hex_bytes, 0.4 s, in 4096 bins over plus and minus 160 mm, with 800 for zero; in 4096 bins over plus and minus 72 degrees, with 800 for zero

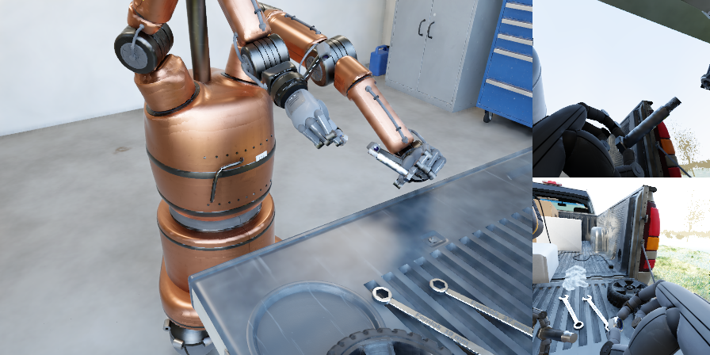R 121 316 623, 71 66 -25, -16 -19 -97, 7, tips 14 25 90, 15 51 92, 5 38 54, -8 35 48. L 228 371 602, -56 12 -82, -37 85 38, 7, tips 16 -25 90, 16 -52 91, 5 -38 52, -8 -36 47. Camera 1326, 0 52 85, 100 1 0

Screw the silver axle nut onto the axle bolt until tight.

8B079193B7EA82C83CFFF8008008008008008008008008008008008007FF7FC80E800831803FFF7FD80680C800800800800800800800800800
